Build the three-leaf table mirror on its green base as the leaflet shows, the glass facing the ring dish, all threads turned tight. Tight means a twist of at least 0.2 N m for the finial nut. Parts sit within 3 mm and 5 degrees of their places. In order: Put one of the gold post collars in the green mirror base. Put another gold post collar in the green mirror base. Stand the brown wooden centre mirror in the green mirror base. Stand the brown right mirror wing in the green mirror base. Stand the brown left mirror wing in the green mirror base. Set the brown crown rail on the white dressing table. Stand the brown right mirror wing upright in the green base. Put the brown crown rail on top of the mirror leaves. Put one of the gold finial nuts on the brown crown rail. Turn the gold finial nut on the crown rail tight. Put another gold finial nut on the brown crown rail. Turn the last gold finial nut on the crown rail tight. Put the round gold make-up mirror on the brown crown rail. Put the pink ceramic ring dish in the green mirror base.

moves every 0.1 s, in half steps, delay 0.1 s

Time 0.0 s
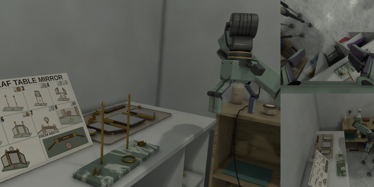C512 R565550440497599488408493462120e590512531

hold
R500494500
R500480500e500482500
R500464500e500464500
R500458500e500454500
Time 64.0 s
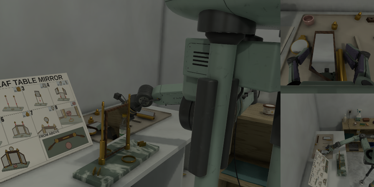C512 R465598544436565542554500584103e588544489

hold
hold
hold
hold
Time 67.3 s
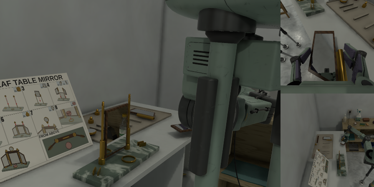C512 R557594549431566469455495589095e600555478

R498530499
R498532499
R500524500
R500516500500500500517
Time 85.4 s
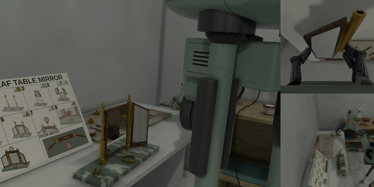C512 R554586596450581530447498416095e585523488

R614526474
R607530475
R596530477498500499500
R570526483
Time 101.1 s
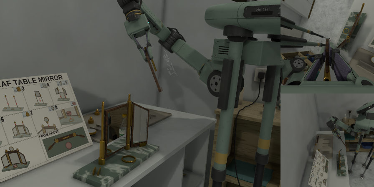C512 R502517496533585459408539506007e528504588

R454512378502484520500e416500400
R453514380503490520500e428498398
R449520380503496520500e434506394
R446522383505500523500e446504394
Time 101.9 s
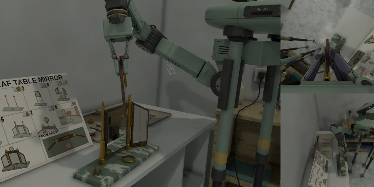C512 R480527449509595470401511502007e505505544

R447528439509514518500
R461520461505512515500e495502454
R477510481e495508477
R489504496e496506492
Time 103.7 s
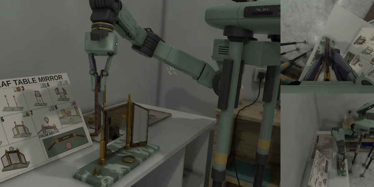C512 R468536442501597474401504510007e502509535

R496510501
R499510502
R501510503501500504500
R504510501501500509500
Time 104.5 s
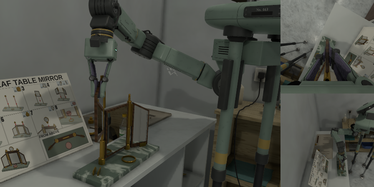C512 R469540442499597475401501510007e502509537

hold
hold
R500512500
R500528500
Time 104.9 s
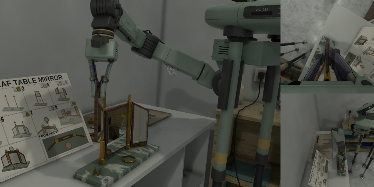C512 R469541442498597475401501510007e502510538

R500548500
R500562500
R500572500
R501572503
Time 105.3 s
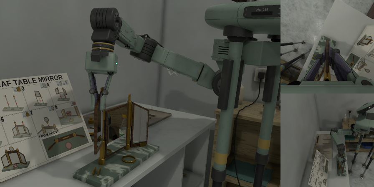C512 R469553442498597475401501510007e500515540

R501560503
R499548502
R499534502
R500524500
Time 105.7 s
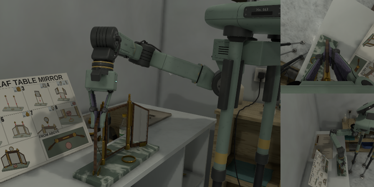C512 R469564442498597474401501510007e499520542

R500516500
R500510500
R499504502
hold
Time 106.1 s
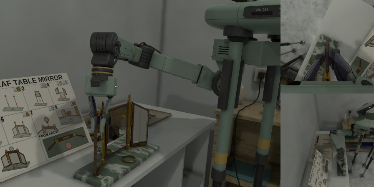C512 R469566442498597475401501510007e499521542

hold
R499502502500500500516
hold
R500502500
hold
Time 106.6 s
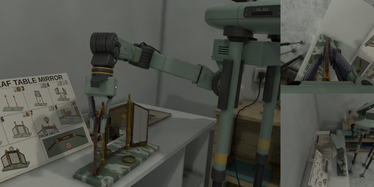C512 R469567443498597475401501510020e499521543

hold
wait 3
R501484504
R499468508
R496454522502502501500
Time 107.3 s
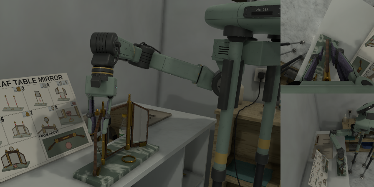C512 R469565443498597475401501510023e499520543

R491454537504504499508
R481466561508506501500
R471484583510510501500
R463504606514512503500
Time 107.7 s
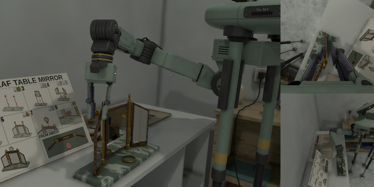C512 R467556452497598478401500513032e501515549

R455520626518514502500
R455526633516516502500
R461530635518516502500
R472528634518516502500
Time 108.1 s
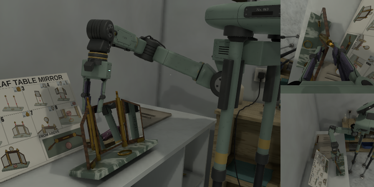C512 R459559476494599488403497523032e506514563

R477526638521514501500
R485526639522514499500
R490526636520514497500e534502559
R498524631518514498500e537502558
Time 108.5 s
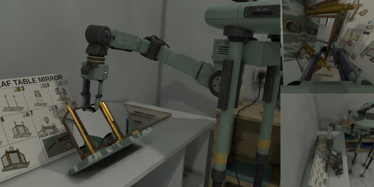C512 R455564503493600500406493533031e513514576

R506522640518514496500e544502562
R514518641517514495500
R520518636517514495500
R525518634515512493500
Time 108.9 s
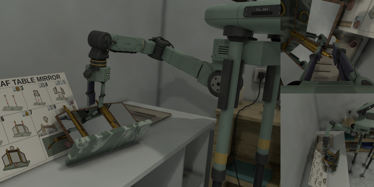C512 R456568530496599512409491541032e523514589

R530520625513510494500
R533520624511508493500
R534520620511506493500
R524522619506500494500
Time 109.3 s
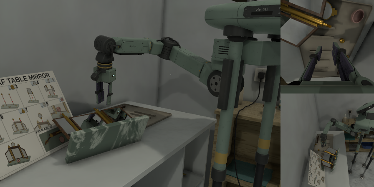C512 R462572556501598520412492547031e536514599

R508524615503496497500
R485524614501492498500
R466524613500490500500
R462528614501492498500
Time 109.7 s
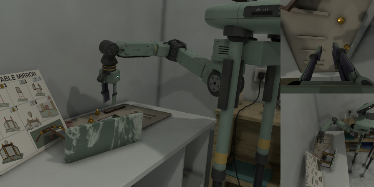C512 R462577581503598522410493543031e543518605

R470528615504498495500
R487528621509504493500
R505526618510508491500
R521524614510512491500
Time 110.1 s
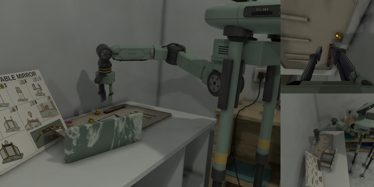C512 R458583605507597524410496543031e543522606

R529520604510512489500
R527516580510510491500
R521510554506508494500
R512504526
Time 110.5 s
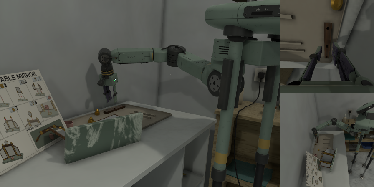C512 R463587624516594529413500550031e544524607

hold
hold
R498500499
hold
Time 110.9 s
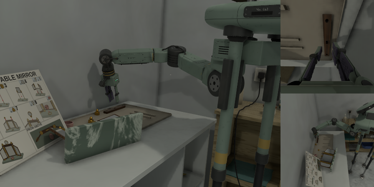C512 R464587626517594529414500551031e544524608

hold
hold
hold
hold
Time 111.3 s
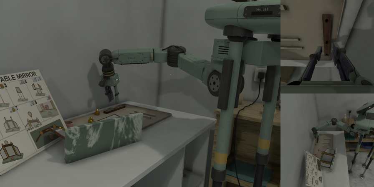C512 R464587627517594529414500551031e544524608

hold
hold
hold
hold
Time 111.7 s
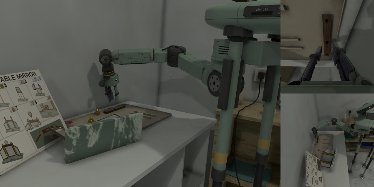C512 R464587626517594529414500551031e544524608

hold
hold
hold
hold
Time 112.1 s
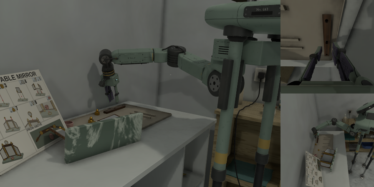C512 R464587626517594529414500551031e544524608

R502510501501500498500
R505520504
R506532506
R507538509
